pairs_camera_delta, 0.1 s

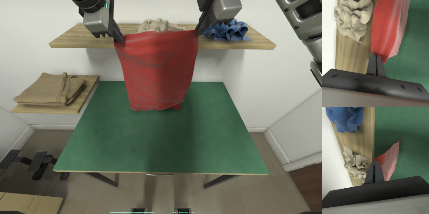R 123 -244 372, -13 13 98, 24 97 -10, 2. L -137 -230 390, 15 10 98, 0 100 -10, 2. Base. Head 0 50. Camera 1350, 0 -64 -77

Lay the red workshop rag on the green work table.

R: position x=+0 y=+29 z=-6 rotation rx=-4.2 ry=+0.0 rz=+0.0 grip=-1 | L: position x=-1 y=+29 z=-5 rotation rx=-4.3 ry=-0.4 rz=+0.3 grip=-2
